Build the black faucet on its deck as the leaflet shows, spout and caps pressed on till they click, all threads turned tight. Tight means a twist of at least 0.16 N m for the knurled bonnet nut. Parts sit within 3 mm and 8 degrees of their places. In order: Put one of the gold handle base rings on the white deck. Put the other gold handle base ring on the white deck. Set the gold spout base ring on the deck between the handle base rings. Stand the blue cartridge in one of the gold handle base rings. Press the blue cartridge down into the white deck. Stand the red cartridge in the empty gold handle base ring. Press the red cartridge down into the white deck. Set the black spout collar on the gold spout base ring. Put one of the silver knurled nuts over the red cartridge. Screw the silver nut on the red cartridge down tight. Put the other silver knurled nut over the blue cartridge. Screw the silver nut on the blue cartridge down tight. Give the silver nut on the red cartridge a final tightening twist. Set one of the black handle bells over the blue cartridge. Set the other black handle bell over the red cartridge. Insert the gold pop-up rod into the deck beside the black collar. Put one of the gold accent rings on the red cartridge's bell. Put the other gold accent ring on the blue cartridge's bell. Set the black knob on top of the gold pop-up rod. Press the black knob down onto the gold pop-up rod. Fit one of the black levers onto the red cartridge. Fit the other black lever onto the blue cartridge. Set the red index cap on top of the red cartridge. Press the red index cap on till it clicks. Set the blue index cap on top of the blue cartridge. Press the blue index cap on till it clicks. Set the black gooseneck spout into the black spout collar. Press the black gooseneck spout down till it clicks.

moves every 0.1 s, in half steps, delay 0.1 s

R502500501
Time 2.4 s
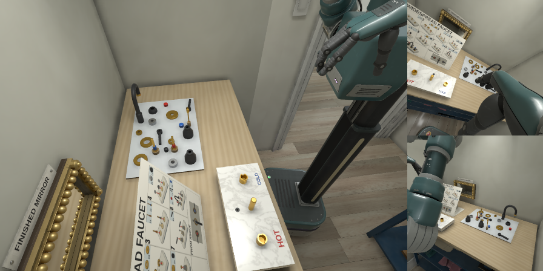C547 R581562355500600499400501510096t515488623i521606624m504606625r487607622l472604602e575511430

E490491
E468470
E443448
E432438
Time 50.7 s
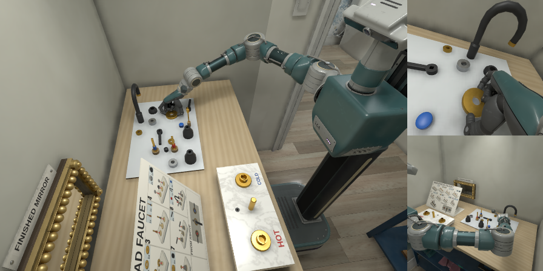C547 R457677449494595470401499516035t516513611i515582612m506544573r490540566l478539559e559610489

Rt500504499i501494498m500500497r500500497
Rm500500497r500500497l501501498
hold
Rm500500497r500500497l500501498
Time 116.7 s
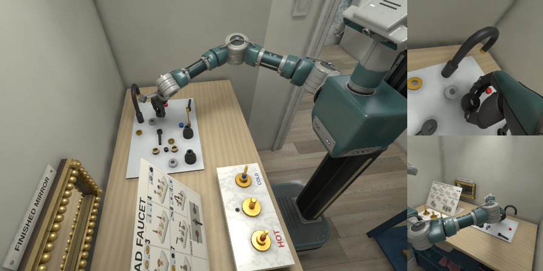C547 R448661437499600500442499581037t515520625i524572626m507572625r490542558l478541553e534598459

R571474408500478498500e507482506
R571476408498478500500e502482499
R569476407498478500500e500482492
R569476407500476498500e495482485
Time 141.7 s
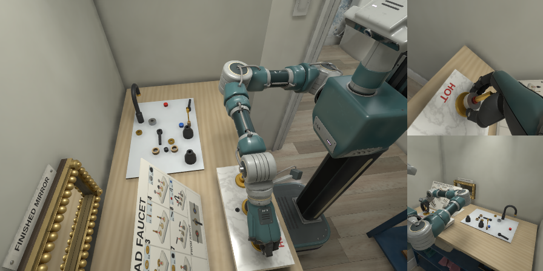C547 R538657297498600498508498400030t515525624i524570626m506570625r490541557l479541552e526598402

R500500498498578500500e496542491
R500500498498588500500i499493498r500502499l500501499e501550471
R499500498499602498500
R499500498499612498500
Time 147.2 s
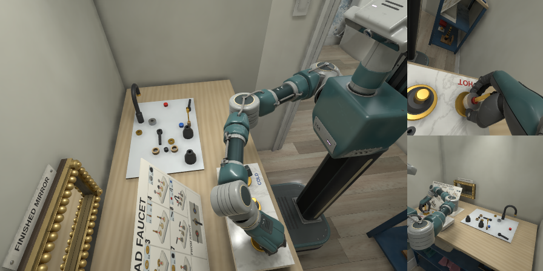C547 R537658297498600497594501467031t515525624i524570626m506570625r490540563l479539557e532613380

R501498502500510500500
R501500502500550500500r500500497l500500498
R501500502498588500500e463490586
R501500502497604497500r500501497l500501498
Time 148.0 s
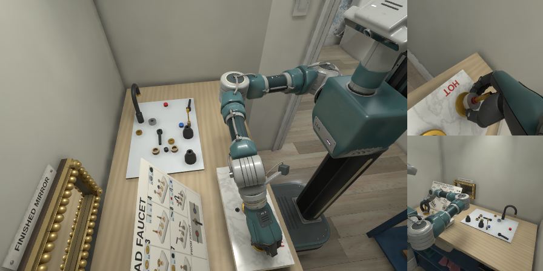C547 R537657297498600498532498405030t515525624i524570626m507570626r491541557l479540552e525606400

R500502500498574500500e504456507
R500502500500576500500t502511498r500501499l500501499e500500498
R500502498499578498500e496542489
R500500498499590498500e501552469
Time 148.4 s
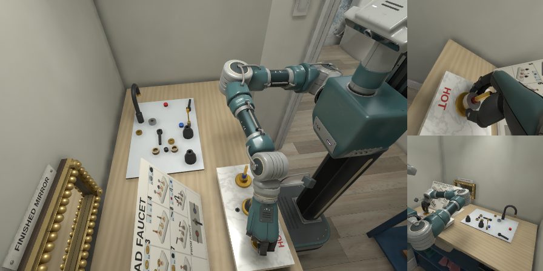C547 R538657297498600498481497402030t515525624i524570626m506570625r490542557l478541551e526597402

R500500498499604498500
R500500498498614500500e519528426
R499498498498616500500e529528410
R499500498498618500500
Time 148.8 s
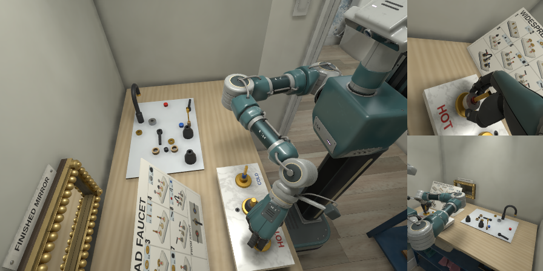C547 R538658297499600497421497439030t515524625i524569626m506569625r490542556l478542551e527605393

R498500500500616500500e545504406
R500498500500584500500i499497499m500497499r500501499
R500498500500542500500
hold
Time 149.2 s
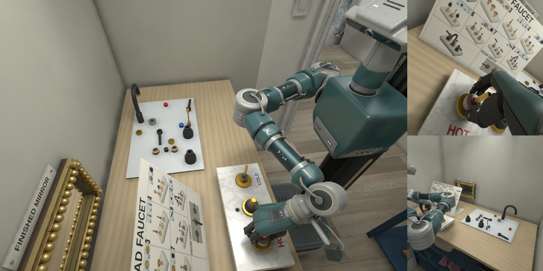C547 R538658297498600497400498501031t514523625i523568625m506569625r490543556l478542551e535607376

hold
R500500502502500500500t503512497
Rt501505499i500499499m500499499
Rt500499500i500501500m500501500
Rt500499500
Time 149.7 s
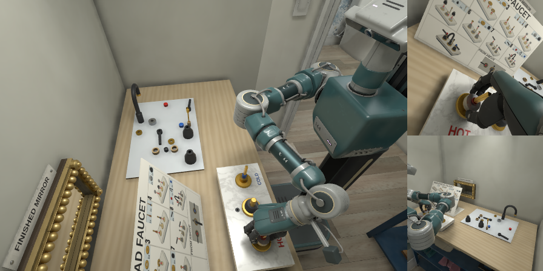C547 R538658297498600497400498503032t513522625i523568625m506569625r490543556l478542551e535608375

R500500500t500499500i500502500m500502500
Rt500499500i500503500m500503500
Rt500498500i500504500m500505500
Rt501497500m500503500
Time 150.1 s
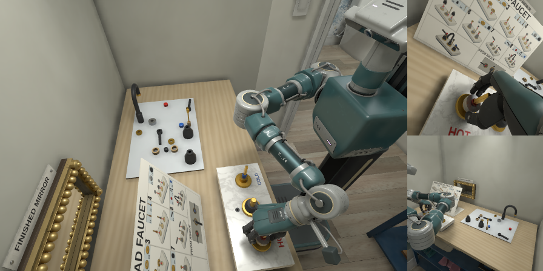C547 R537658296498600497400498503037t513519625i523571625m506571625r490543556l478542551e535608375

Ri500502500
Rt501499500r500499502l500499501
Rt501501500i500501500r500499504l500499503
R501500502500468500500t501502500r500498507l500498506
R501500502502424500500t501502500e467486562
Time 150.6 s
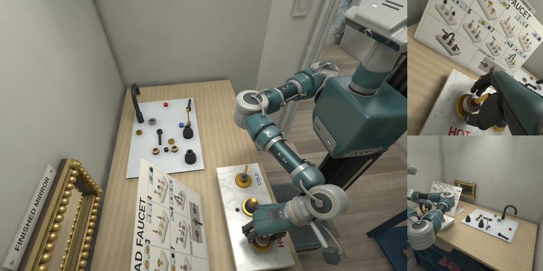C547 R537658297498600497400498503042t514517625i523574625m506574625r490542557l478541552e535608375

R501500504501394502500r500499503l500500502
R501498502501386502500r500500502l501500502
R503500503501386502500r500500502e466506593
R502498500501388502500
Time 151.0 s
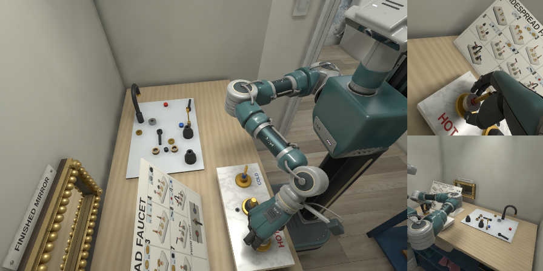C547 R537658297498600498418498443041t515518625i523574625m506574625r490540563l478540556e528606389

R502500500500396502500r500500502l500500502
R502502500500408500500
R502500500500416500500
R502498499500420500500
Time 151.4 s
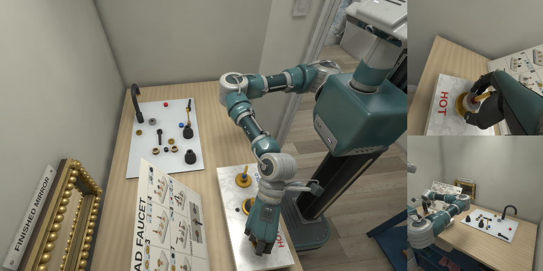C547 R537658297498600498476498403040t515519625i523574625m506574625r490540565l479539559e525608402

R500498498500420502500
R500498500500420502500e503500480
R502500500501414502500
R502496499501406502500
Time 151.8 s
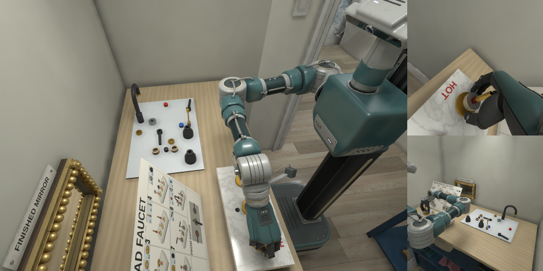C547 R537658297499600498532498405040t515519625i523574625m506574625r490541566l478539559e525611401

R504498499502396500500e525518420
R502500499501390502500e536492400
R502498499500410502500
R504498501500452502500
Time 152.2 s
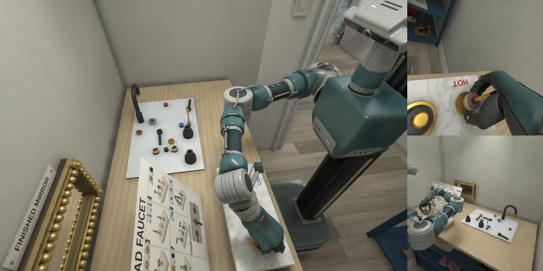C547 R537658297499600498585500448040t515519625i523574625m506574625r490541566l478539559e530613386

hold
hold
R501500502500500500500
hold
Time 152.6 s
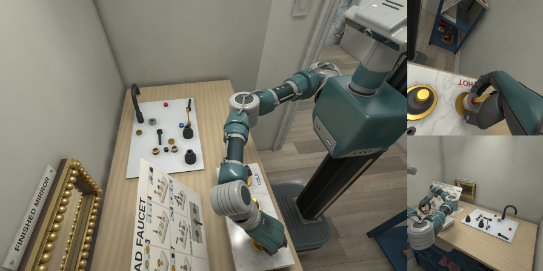C547 R537658297498600497594500467040t515519625i523574625m506574625r490541566l478539559e532613381

hold
Rt500506499i500496500m500496500
hold
Rt500505500i500496500m500496500
Rt500503500i500501500m501495500
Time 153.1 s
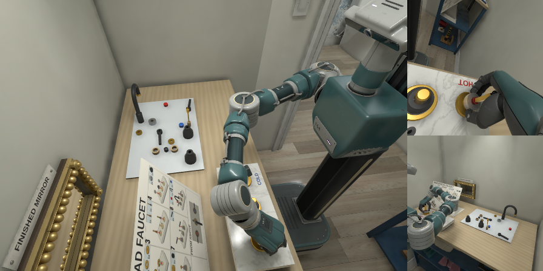C547 R538658297499600497594500467033t515523624i524571625m506570625r490541566l478539559e532613380

Rt500501500i500499500m500499500
Rt501506499i500497500m500498499r500500499l500500499
Rt501509498i500495499m500497498r500500497l501500497
Rt500505499i500498499m500498499
Rt500505499i500497499m500497499r500500497
R502498500t501505499r500500497l500500498
R502498500500524500500t501507499i499496500m500496499l500500498
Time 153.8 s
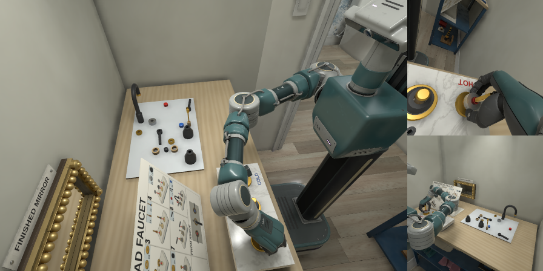C547 R537658297499600497594500467031t515524624i524571625m506570625r490540563l479540556e532613380

R500500500500568500500r500500497l500500498
R501500502498598500500t500508498i499496499m500496499r500500497l500501498e462484590
R501500502499604498500t500509498i499495499m500495499l500501498
R501500502497600497500t501510498i499494499m500494499r500501498l500501498
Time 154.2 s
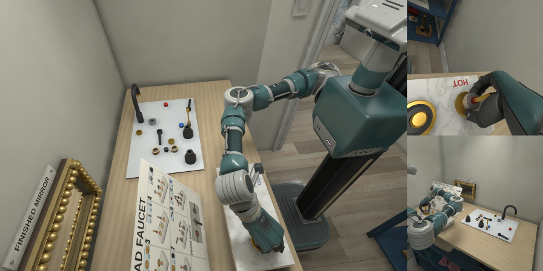C547 R537658297498600498575500434031t515524624i524571625m506570625r490540559l479540554e528612391

R502502500497590497500l500501498e491436549
R502502500499580498500t502510498r499501498
R502502500500574498500r499501499l500501499e503450513
R502502500498576500500e500492508
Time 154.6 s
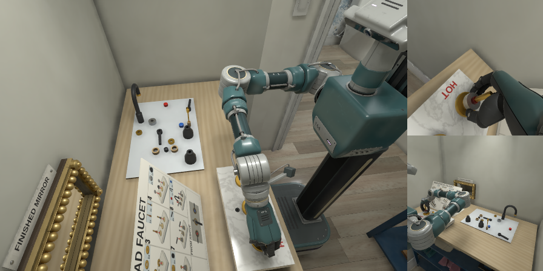C547 R537658297498600497521498402030t515525624i524570625m506569625r490541557l478541551e525599401

R502502500498578500500e497530497
R502500499499582498500r500502499e498556481
R500500498499594498500e503562462
R500500498499608498500
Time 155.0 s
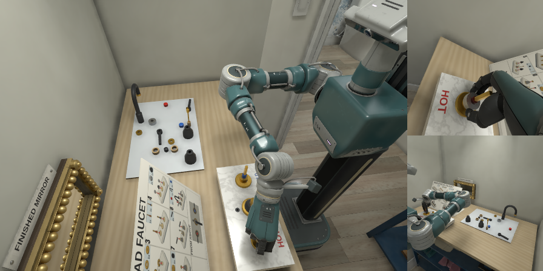C547 R538658297498600498468497405030t515525624i523570626m506569625r490542556l478542551e525602401

R500500498498616500500
R500500498498616500500e534500409
R499498498498616500500e544492401
R499498498500608498500e546490410
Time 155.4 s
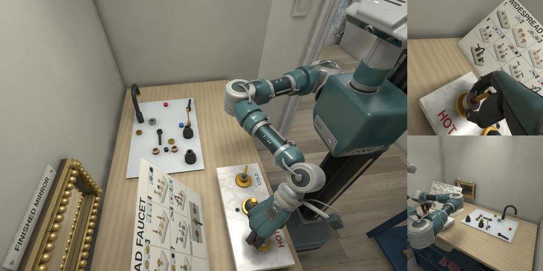C547 R538658297499600497411497454030t515523624i523569625m506568625r490543556l478542551e529607387

R500498500500568500500
R500498500502528500500
hold
hold
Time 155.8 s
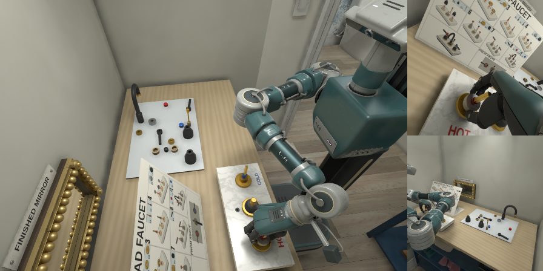C547 R538658297498600497400498503030t513523624i523568625m506568625r490543556l478542551e535606375

R500500500500500500500t503509498i500498499m500498499
Rt501503500i500499500m500499500
Rt500499500i500501500m500501500
Rt500499500i500502500m500502500
R500500500t500499500i500503500m500502500
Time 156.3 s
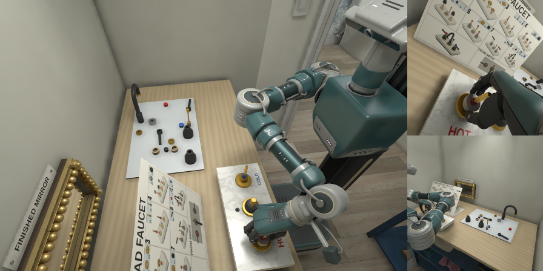C547 R538658297498600497400498503033t513521624i523569625m506569625r490543556l478542551e536606375

Rt500498500i500503500m500503500
Rt501498500i500503500m500503500
Rt501498500
hold
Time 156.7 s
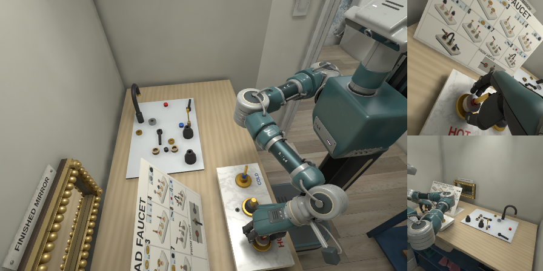C547 R537658297498600497400498503040t513518624i523573625m506572625r490543556l478542551e536606375

Rt501500500i500501500m500502500r500499502l500499501
R502500500500490500500t501501500r500498504l501498503
R502500500502450500500r500496505l501498506
R501500502501410502500t501501500r500498506l500500504
R501498506501390502500r500500504l500499503e458490593
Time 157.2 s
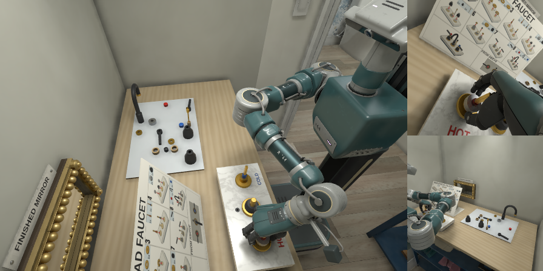C547 R538658296499600498401498490041t514518624i523574625m506574625r490541559l479540554e534606377

R501500504501386502500r500501503l500500502
R501498502501386502500r500500502
R504498501500388500500r500500502l500500502e476512575
R502498500500400500500r500500502
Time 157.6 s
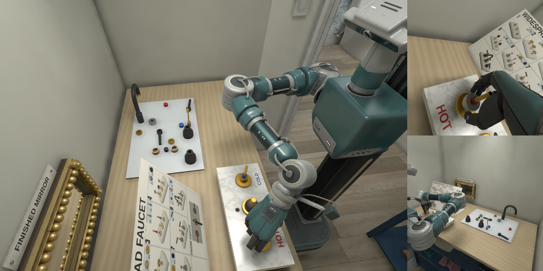C547 R537658297498600498436498423040t515519624i523574625m506574625r490541564l478540558e527606395

R502500500500410502500
R502502499500416500500l501500501
R502498499500418500500e498526501
R500498498500418502500e503528488
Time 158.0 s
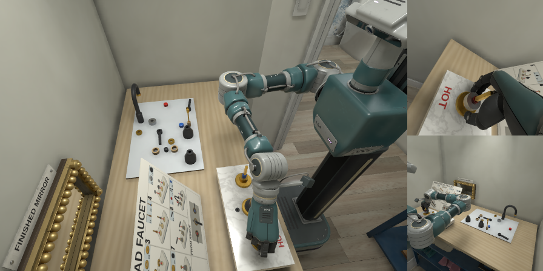C547 R537658297498600498497498400040t515519624i523574625m506574625r490541566l478539559e524608403

R502498500500414502500
R502496499501406502500
R504502499501400502500e521524427
R502500499501392502500e531496411
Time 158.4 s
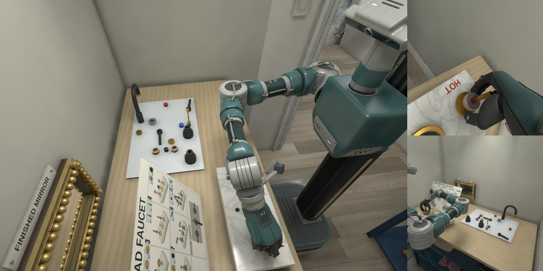C547 R537658297498600498554499416040t515519624i523574625m506574625r490541566l479540560e526615397

R502498500501398502500
R502496500500434502500
R504500501500474502500
hold
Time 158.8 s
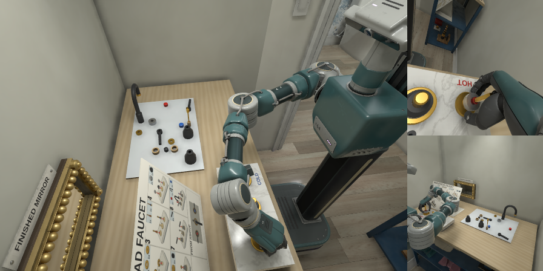C547 R538658296499600497594500465040t515519624i523574625m506574625r490541566l479540560e532615381

hold
R500500500500500500500
Rt500501500m500499500
Rt500505500i500496500m500495500
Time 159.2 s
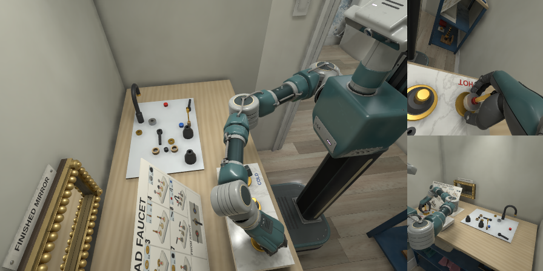C547 R537658297499600497594500467040t515519624i523574625m506574625r490541566l479540560e532615380

hold
Rt500505500i500496500m500495500
R501498502t500504500i500501500m500499500
Rt500501500i500499500
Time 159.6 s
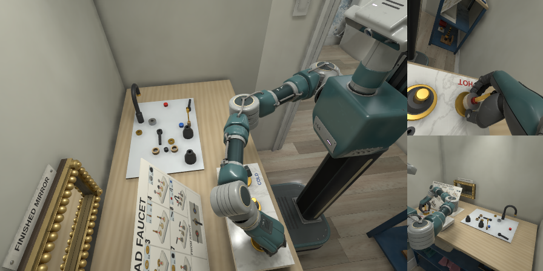C547 R538658296499600497594500467033t515523625i523571625m506570626r490541566l479540560e533615380

Rt500505499i500497500m500497499r500500499l500500499
Rt501509498i500494499m500494498r500500497l500500497
Rt501507498i500495499m500495498
Rt501508499i499494499m500494499r500500497
Rr500500497l501501498
R501500502500528500500l501501498e485494527
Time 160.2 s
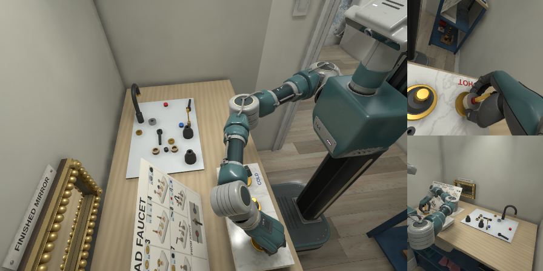C547 R537658296499600497594500467030t515524624i524570625m506569626r490540563l479540557e532615380

R501500502500572500500t501509498r500500497l501501498
R501500502499602498500t501510498m500495498r500500497l500500498
R501502502499608498500t501511497l500500498e468468591
R501502502497602497500t502511497i499494498m499493497r500501497l500500498e481430572
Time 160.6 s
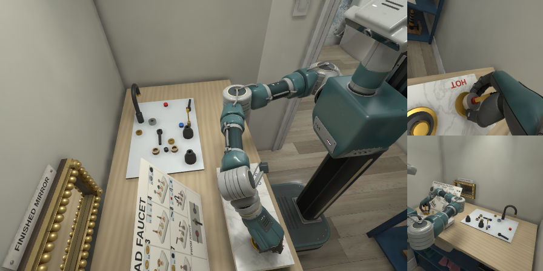C547 R537658297498600498567500426030t515525625i524570626m507569626r490540559l479541554e528613391

R501502502498590500500l500501498
R501502502499580498500e500434525
R502502500499576498500i499493499m500493498r499501499l500501499e501464513
R502502500498576500500e499496504
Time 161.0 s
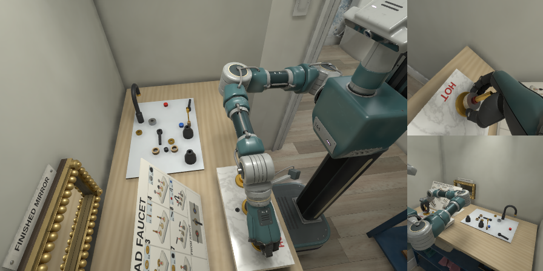C547 R537658297499600498512498401030t515525624i523571625m506569625r490541557l478541552e526599401

R502500500498576500500e497530495
R500500498498582500500t501510498r500501499e498554483
R500500498498598500500
R500500498498610500500
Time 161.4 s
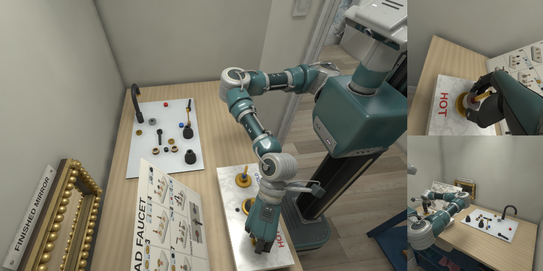C547 R537658297499600498457497410030t515525624i524570625m506568625r490542556l478542551e525603401

R500500498498616500500
R500498498498616500500
R499498498499616498500t500512498m500496499e543506403
R500498498498600500500e541496421
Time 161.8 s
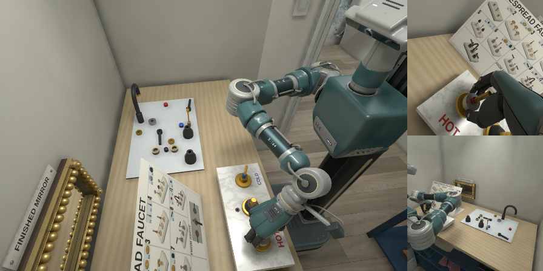C547 R538658297499600497405498468030t515523624i523569625m506567625r490543556l478542551e530604385

R500500500500558500500
Rt504514497i500497499
hold
R500500500500500500500
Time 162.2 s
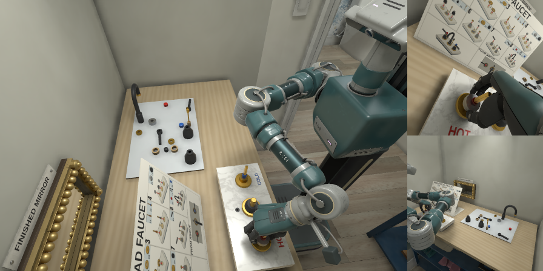C547 R538658297498600497400498503030t512523624i523568625m506567625r490543556l478542551e536604375

hold
Rt505513497
Rt503508499i500498500m500498499
Rt500501500i500499500m500499500
Rt500499500i500501500m500501500
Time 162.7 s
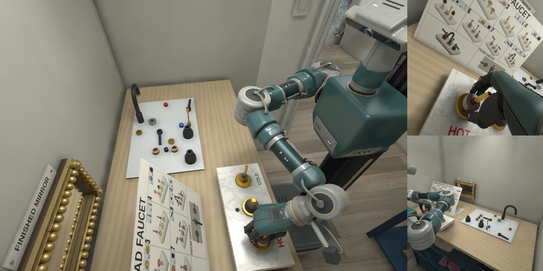C547 R538658297498600497400498503030t513523624i524568625m506567625r490543556l478542551e536604375

Rt500499500i500502500m500502500
Rt500499500i500503500m500503500
Rt500499500i500503500m500503500
Rt500497500i500503500m500504500
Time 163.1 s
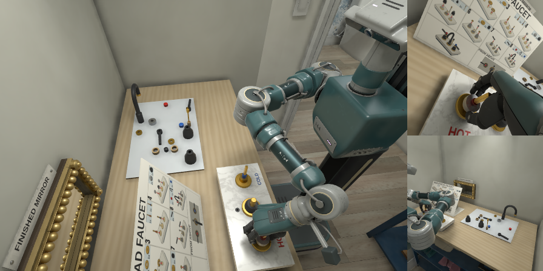C547 R537658297498600497400498503035t512520625i524570625m506569625r490543556l478542551e536604375

hold
Rt501499500r500500501
Rt502501500m500502500r500497503l500500503
R502500500500484500500i500501500r500498506l501498505
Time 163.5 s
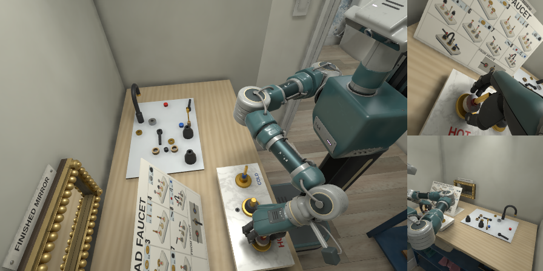C547 R537658297498600497400498503041t513517625i524573625m506573625r490542556l478542551e536604375

R502500500502442500500r500499504l500499503
R501500502502404500500t501501500r500500503l501498504e459512579
R501498504501388502500r500500502
R501498504500386502500r500500502l501499503
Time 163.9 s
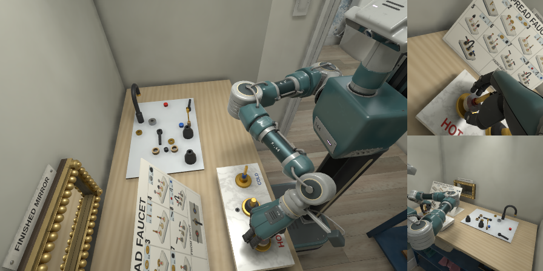C547 R537658296499600498409498459041t514518625i524574625m506574625r490540562l479540556e531604382

R501498502500386502500r500500502l500500502
R504500501500390502500r500500502l500500502
R502500499500402502500r500500502
R502500499500414500500r500500502
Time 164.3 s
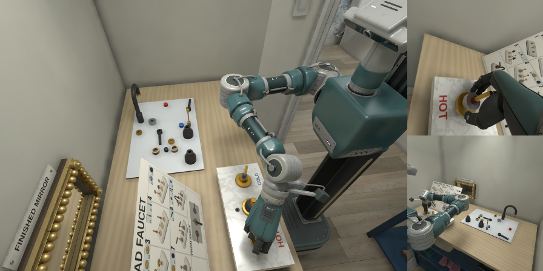C547 R537658297498600498464497407041t515519625i524574625m506574625r490540565l479539559e525608399

R502500500500420500500
R502500500500422500500
R500498498500420502500e501490486
R500498498501416502500
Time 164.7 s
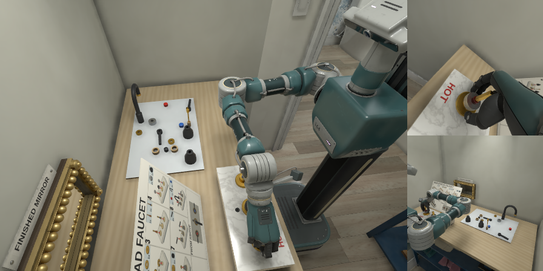C547 R537658297499600498519498402041t515519625i524574625m506574625r490540566l479539560e525613402

R500496498501408504500
R504502501502400500500e521530429
R502500500501392502500e531500413
R502498499500398502500
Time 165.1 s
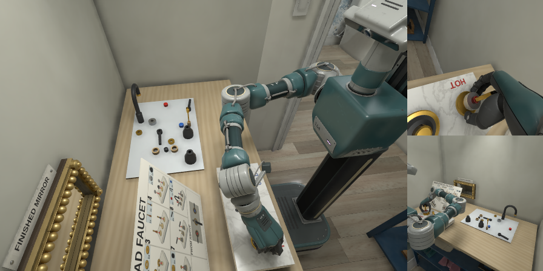C547 R537658297499600498575500434041t515519625i524574625m506574625r490540566l479539560e527614393

R504496499500434502500
hold
hold
R500500502500500500500
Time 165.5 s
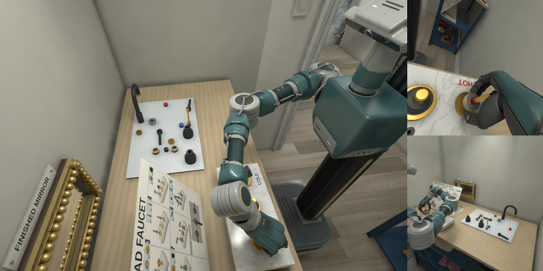C547 R538658296499600497594500467041t515519625i524574625m506574625r490540566l479539560e532614380

hold
hold
Rt500504500i500497500m500497500
Rt500506500i500495500m500495500
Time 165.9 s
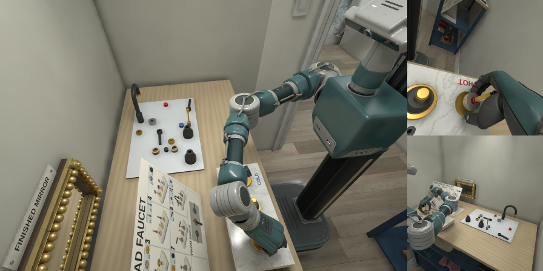C547 R537658296499600497594500467040t515519625i524574625m506574625r490540566l479539560e532614380

Rm500495500
Rt500505500i500498500m500495500
R501500502t500502500m500499500
Rt501506499i499497500m500498499r500500499l500500499
Rt501510497i499495499m500496498r500500497l500500497
Rt501512497i499494499m500494498l501500497
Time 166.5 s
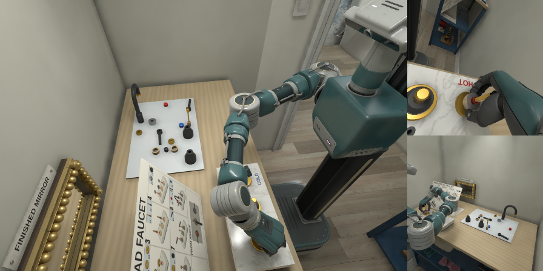C547 R537658297499600497594500467032t515524625i524571626m506571626r490540566l479539560e532614380

Rt501512497i500493498m500493498r500500497
Rr500500497l501501498
R502500500500510500500l500500498
R501500502500550500500r500500497l500500498e476492550
